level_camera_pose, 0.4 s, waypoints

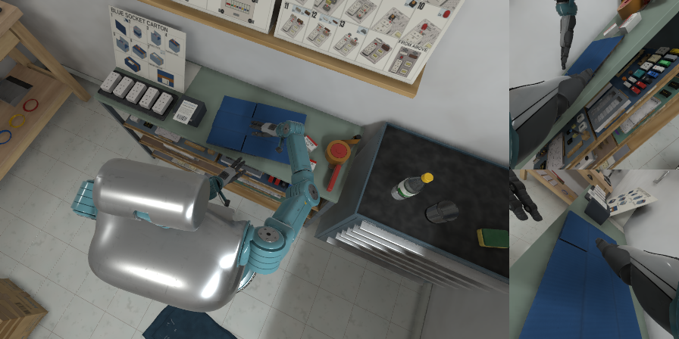R 53 1167 572, 0 100 0, -76 0 65, 30, tips 56 104 74, 27 144 97, 4 154 102. L -116 1190 377, 5 100 7, -50 9 -86, 30, tips 55 -104 74, 27 -143 97, 4 -154 102. Base. Camera 2072, -1 94 34, 100 1 0
R513792393500600500424500565030t500500500i500500500m500500500 L471798344505600507450509414030t500500500i500500500m500500500 B500500500

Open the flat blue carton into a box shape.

R513799393500600500424500565030i500499500 L472804347510598516451519415030
